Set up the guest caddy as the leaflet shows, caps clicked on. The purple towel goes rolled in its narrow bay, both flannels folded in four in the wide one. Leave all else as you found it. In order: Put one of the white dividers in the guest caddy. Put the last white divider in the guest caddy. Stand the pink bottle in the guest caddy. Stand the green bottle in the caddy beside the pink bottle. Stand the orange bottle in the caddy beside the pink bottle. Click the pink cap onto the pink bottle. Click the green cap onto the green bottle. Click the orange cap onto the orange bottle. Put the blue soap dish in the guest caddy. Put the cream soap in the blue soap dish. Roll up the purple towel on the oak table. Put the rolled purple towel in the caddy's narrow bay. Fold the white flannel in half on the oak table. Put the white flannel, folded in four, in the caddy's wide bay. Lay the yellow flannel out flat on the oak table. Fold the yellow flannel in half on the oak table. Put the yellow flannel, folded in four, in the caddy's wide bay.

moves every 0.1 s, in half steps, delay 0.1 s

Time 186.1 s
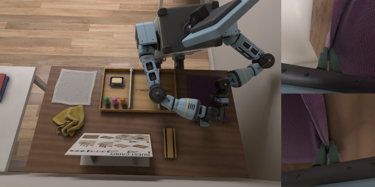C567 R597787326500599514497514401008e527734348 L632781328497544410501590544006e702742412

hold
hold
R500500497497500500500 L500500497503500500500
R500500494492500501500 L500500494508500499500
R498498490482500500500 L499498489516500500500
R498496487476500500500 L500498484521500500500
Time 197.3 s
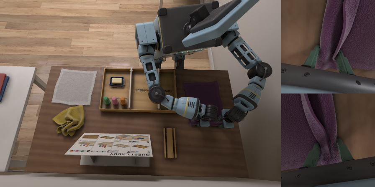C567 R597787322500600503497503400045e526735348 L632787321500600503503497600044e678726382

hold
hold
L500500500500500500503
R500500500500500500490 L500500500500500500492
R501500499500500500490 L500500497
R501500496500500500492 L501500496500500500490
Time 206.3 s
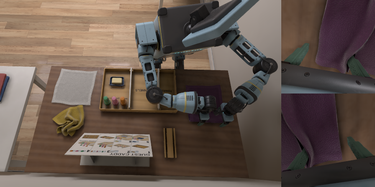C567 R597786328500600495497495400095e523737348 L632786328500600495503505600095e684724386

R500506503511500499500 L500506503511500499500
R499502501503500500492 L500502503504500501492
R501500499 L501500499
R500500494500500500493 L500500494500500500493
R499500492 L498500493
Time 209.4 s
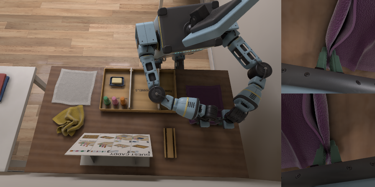C567 R597787321500600502497502400013e526736349 L632787320500600503503497600009e677725381

R500500497500500500494 L500502497500500500495
R499500499501500501494
R500500500500500500494 L500502500
R500500500500500500495
hold
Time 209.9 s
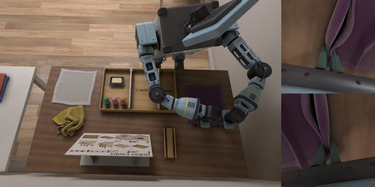C567 R597786321500600502497502400011e526736349 L632787320500600503503497600009e677725381

hold
R501500496496500499500 L501500496494500500500
R501498490490500499500 L501498490490500499500
R499496483483500501500 L499496483483500501500
R499494477477500501500e490484494 L500494476476500500500e518492510
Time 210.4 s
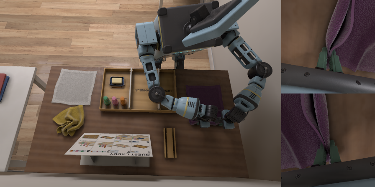C567 R597786319500600499497499400011e526736349 L632786319500600499503501600009e678725382

R498492475473500500500 L500492473472500502500e521492513
R498488475470500500500 L500490473469500502500
R498490475470500500500 L501492474470500500500
R500492476469500502500 L500492476470500500500
R499490477469498502500 L500490476470500500500
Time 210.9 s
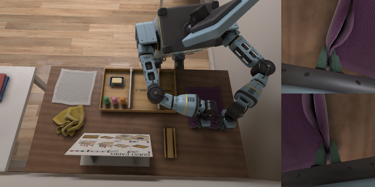C567 R597783312499596471497471404011e523732347 L632784311499596471503529596009e684724386

R499492480470498500500 L500490479469500499500
R499492483470500500500 L500492482467500501500
R501490487470500500500 L502492486469500502500
R501490493472500502500 L502490491470500500500
R500490497472500502500 L501490499470500500500
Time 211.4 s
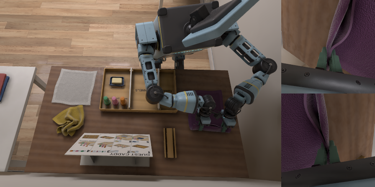C567 R597781307499583444498444417008e521731347 L632781307498583445502555583008e689727391

R499488504470500500500 L502488504470500500500
R499488510469500502500 L501488508469500499500
R500490516469500502500 L501490514467500501500
R500492521470500500500 L503494521470500500500e523518528
R500498527476500500500e511500502 L503496527476500500500
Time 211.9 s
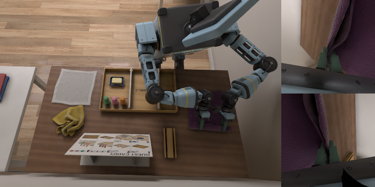C567 R597778309498566425498425434008e522731347 L632779309498566425502575566008e694731397

R499504531480500501500 L502502531480500501500
R499506534485500502500 L502508534483500501500
R501512535490500502500 L502512534487500499500
R501514533492502501500 L503514530493500499500
R499518528 L503518527496498499500
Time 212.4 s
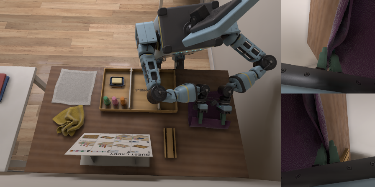C567 R597779319498551414499414449008e526734348 L632780318497551414502586551008e699737405

R500516518 L503516518
R499510510 L501512511
R500506506
L501502501
hold
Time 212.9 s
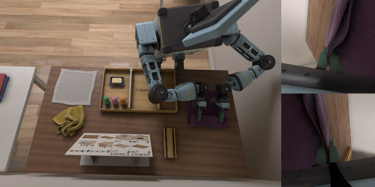C567 R597782323497550414498414450008e527736349 L632783322498550414501586550008e700739407

L500500500
R497500500500500500510 L500500500499500501510
hold
R500498500 L500498500
hold
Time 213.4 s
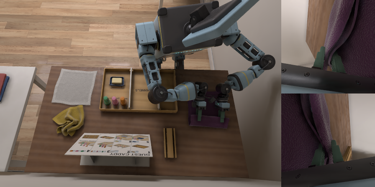C567 R597782323497550414498414450018e527736349 L632783322498550413501587550018e700740407

hold
hold
R500498500 L500498500
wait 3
R497500500 L503500500
R493500499 L508500499
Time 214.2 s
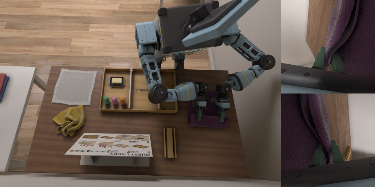C567 R597782323497550414498414450018e527736349 L632782322497550413501587550018e700739407

R487500499 L514500499
R483500501 L518500500
R482500503 L520500499
R480500501 L520500499
R479500500e483492495 L521500500
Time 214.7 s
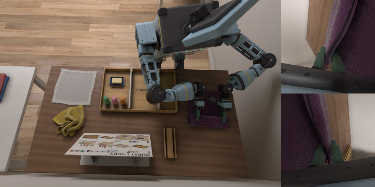C567 R593782323497550414498414450018e523736348 L637782322497550413501587550018e702738410

R482500500 L521500500
R487500499 L516500500
R492500501 L508500499
L504500498
hold
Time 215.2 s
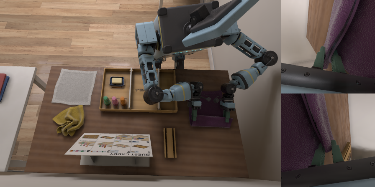C567 R589782323497550414498414450018e520735347 L641782322497550413501587550018e704737413

R500500500
hold
R500500500500500500491
R500500500500500500491
R500500500500500500492
R500500500500500500495
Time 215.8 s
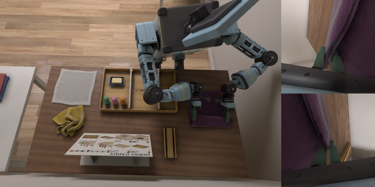C567 R589782323497550414498413450008e520735347 L641782322497550413501587550018e704737413

hold
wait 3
L503500500500500500504
R497502500 L507500501
R494502500 L513500501
R494500500 L518500500
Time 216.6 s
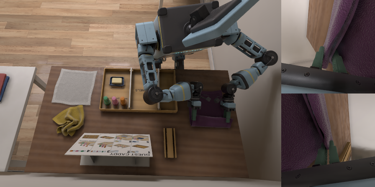C567 R589782323497550414498413450007e520735347 L641782322497550413501587550022e704737413

R493500499 L521500500
R492500501 L521498500
R492502501 L520498499
R493502499 L523498499
R493500499 L520500499
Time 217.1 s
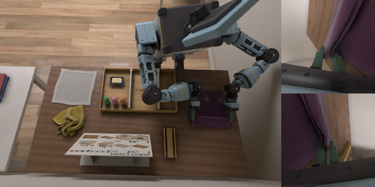C567 R587782323497550413498413450007e518735347 L647782322498550413501587550022e706736417

R494500500 L520500499
R494500500 L514500499
L508500499
hold
L501500501
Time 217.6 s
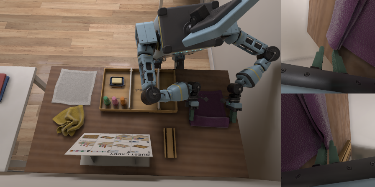C567 R586782323497550413498413450007e517735347 L651782322497550413501587550022e708735420

hold
L500500500
R500500500500500500513
R499500501
R497498500
R497498500
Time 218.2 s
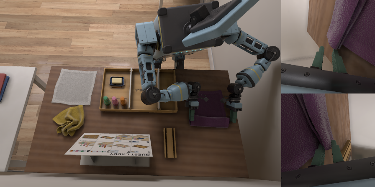C567 R585782323497550413498413450020e516735347 L651782322497550413501587550022e708735420

R499498499
R499498499
hold
hold
R497500500
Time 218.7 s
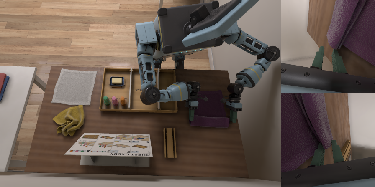C567 R585782323497550414498413450020e516735347 L651782322497550413501587550022e708735420

R492500501
R485500502 L501498501
R480500501500500500540 L503496500501500499538
R477498501503500500500 L501494499503500500500
R479494500507500501500 L500494500506500500500
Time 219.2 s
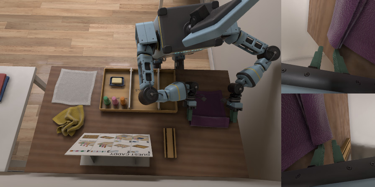C567 R581781323497550414498414450028e513735347 L652781322498550414501586550034e708734420

R487490502516500500500 L497486500516500500500e501472487
R495488503527500500500e481480497 L495488503527500500500e497460476
R500486503531500501500 L493480502530500500500
R504476501531500501537 L492476501530500500536
R507478501531500501500 L490482502530500500500
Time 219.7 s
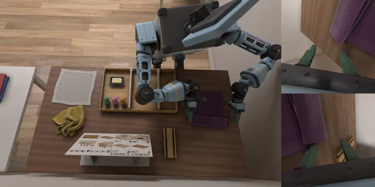C567 R580776323498568427498427432066e507729346 L650776322498568427502573568069e707725414

R510482501530500500500 L487486502530500500500
R514490499528500498500 L483490501530500500500
R518494500530500497500 L479494500530500500500
R521500500530500500500 L476500500530500500500
R524502497530500500500 L476500500530500500500
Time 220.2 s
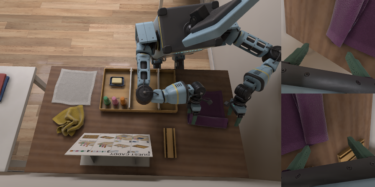C567 R583773323499585447497447415097e507728345 L646774322499585447503553585096e703720407

R525502498528500498500 L476502500530500500500e468480458
R525502498528500498500 L475500502530500500500
R525502498528500498500 L475500502530500500500
R524502500528500498500 L475500502530500500500
R524502500528500498500 L475500502530500500500
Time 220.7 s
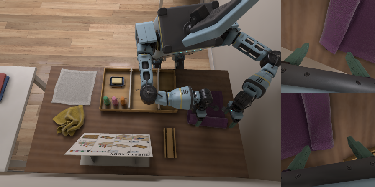C567 R591774323500597476497476403097e515729346 L639775322499597476503524597096e692715393

R525500498530500500500 L475500502530500500500
R525500498527500500500 L475500502528500498500
R523500499524500500500 L477500501525500498500
R516500500518500500500 L483500501518500500500
R508498499511502499500 L490498502511500499500
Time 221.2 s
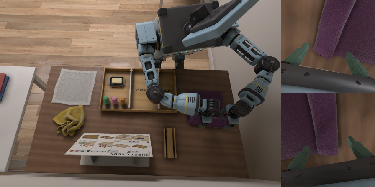C567 R597774323500600500498500400097e525729347 L633775323500600500503500600096e681715383

R504500498 L496498502506500500500
hold
R501500501
hold
R500500500500500500495 L500502500500500500496
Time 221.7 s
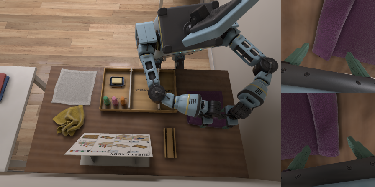C567 R597774323500600502497502400097e526729347 L632774323500600503503497600096e679715382

R499506501e497496497 L499506499
R497514503 L499514499e497500497
R496524504 L498524496
R496532507 L497530495
R495534506 L497536497
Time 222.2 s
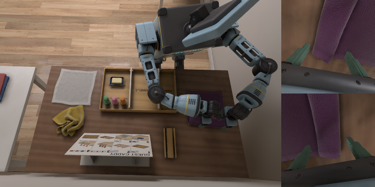C567 R597778324500600502497502400092e525730347 L632778322500600503503497600092e679716382

R497530503 L499530499
R500526500 L500528500
R501524501 L500524500
R501518501 L500518500
R500512500 L500512500
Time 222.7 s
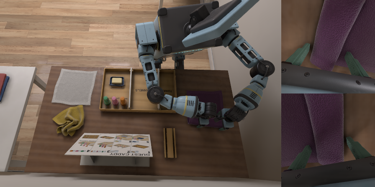C567 R596786325500600502497502400092e524735348 L631786322500600503503497600092e678721381

hold
hold
hold
R500500497500500500493 L500500497500500500493
R500500494500500500486 L501500496500500500485
L500500497
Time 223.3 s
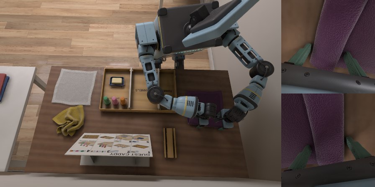C567 R596787324500600502497502400078e524735348 L631787321500600503503497600077e677721381

R501498496500500500492 L500500494500500500494
R500498494 L500500494
R498500493500498500490 L500500494500500500490
R499500492500500500490 L500500494500500500490
R501500493500500500496 L501500493500500500495
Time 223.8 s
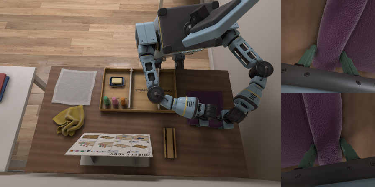C567 R596787323500600503497503400060e524735348 L631787320500600503503497600061e677721381

R500500494 L501500493
R500500494500500500490 L500500494500500500492
R501500493 L498500493
R501500493500500500493 L498500493499500499494
R498500493 L500500494
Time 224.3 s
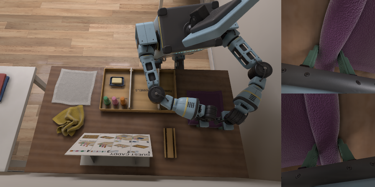C567 R596787321500600503497503400042e525735348 L631787318500600503503497600042e675722380

R500500494500500500493 L500500494500500500493
R501500493 L501500493
R501500493 L500500494
hold
hold
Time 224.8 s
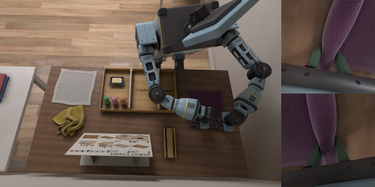C567 R596787319500600503497503400035e526734348 L631787317500600503503497600035e674722379

L501500499
hold
L500500500
hold
R500498503500500500514 L500498503500500500513
R499494510 L499494510
R500490518500500500530 L501490517500500500529
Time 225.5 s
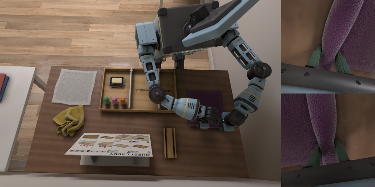C567 R596786320500600503497503400041e525734348 L631787317500600503503497600043e674721379

R500486524499500499500 L501486523497500500500e520484510
R500486524497500500510 L500484524497500500510
R500486524 L502486525
R501488523499500501508 L500488521499500501508
R500490521 L501488520
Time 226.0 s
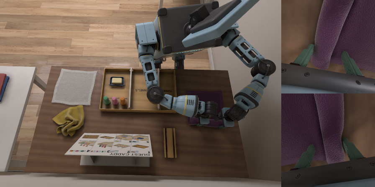C567 R596783326500600501497501400078e523734348 L631783323500600501503499600078e680718383

R500490521499500499500e491492498 L500490521499500499500
R501492523 L501492523
R500494524500500500504 L500494524500500500504
R500494524 L503494524
R501494523 L501494523
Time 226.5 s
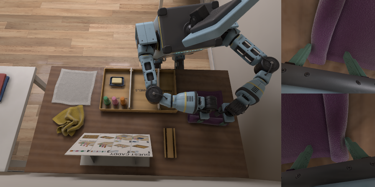C567 R597780332500600500497500400084e521733347 L632781330500600500503500600084e685717386

R500496521 L500496518
R500498518 L500498518
R501498517 L500498518
R501500520 L501498517
R501500520 L501498517
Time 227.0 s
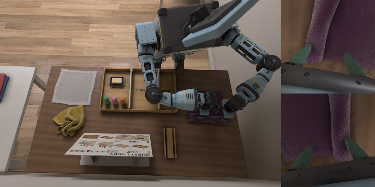C567 R597779338500600500497500400084e521734347 L632780335500600500503500600084e687717389

R501500514 L501498514
R499498507 L501500508
hold
hold
hold
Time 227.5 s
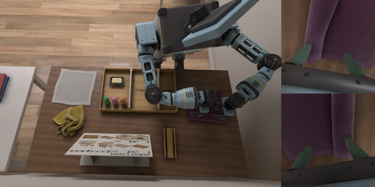C567 R597779340500600500497500400084e521734347 L632780337500600500503500600084e689717390

R501502508 L499500510
R501502517 L500502518
R500502521 L501502520
R500502521 L501502520
R501502520 L501502520
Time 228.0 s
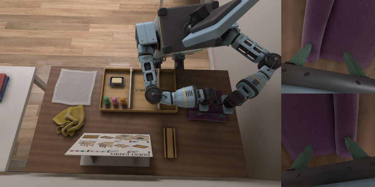C567 R597780344500600500497500400084e521735347 L632780342500600500503500600084e691717392

R503502518 L500502518e509494508
R503502518e503498500 L500502518
R501498517 L501498517
R499484507 L501486508
R497476497 L500476497
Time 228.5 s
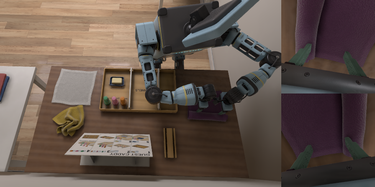C567 R597779349500600500497500400084e521735347 L632779346500600500503500600084e693715394

R500476479 L499474480
R501484466 L498482466
R499494459 L499494459
R499502459 L499502459
R499504459 L499506459
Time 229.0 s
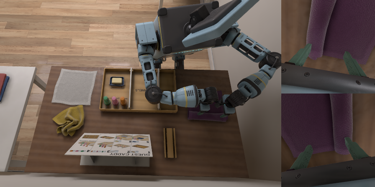C567 R597775340500600500497500400084e521732347 L632775337500600500503500600084e688714390

R499504462 L499504462
R500502476 L499502477
hold
hold
hold
